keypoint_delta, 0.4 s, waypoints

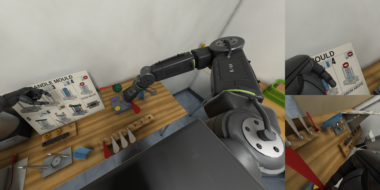R -72 473 307, -14 95 26, -81 5 -59, 0, tips 12 32 104, 14 46 106, 6 37 55, -9 34 49, -18 34 45. L -437 361 243, 53 82 21, 26 7 -96, 16, tips 13 -19 105, 13 -60 106, 5 -36 62, -9 -33 56, -18 -33 50. Base. Head -27 54. Camera 654, 0 81 59, 100 0 0

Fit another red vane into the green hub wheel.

R432426562486492519488493516t501507498i502492497m500500500r500500500l500500500 L500500500499499504501500495t501500500i500501500m500500500r500500500l500500500 B500500500
